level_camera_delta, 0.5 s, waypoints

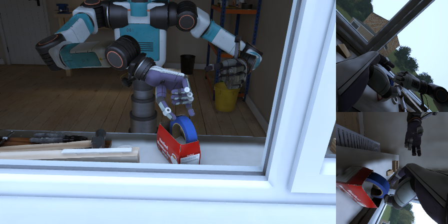R 42 294 637, 34 71 -62, 90 -6 42, 19, tips 15 21 122, 15 75 123, 7 35 85, -8 30 76, -18 32 66. L 145 217 767, -90 0 -44, -44 0 90, 55, tips 15 -13 122, 24 -83 123, 6 -82 123, -9 -31 78, -19 -32 70. Camera 419, 1 41 91, 100 -2 0

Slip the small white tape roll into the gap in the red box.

R430487501489529500522t500485500i500516499m499501502r499501502l500500504 L500500500t500500500i500500500m500501500r500500499l501500500
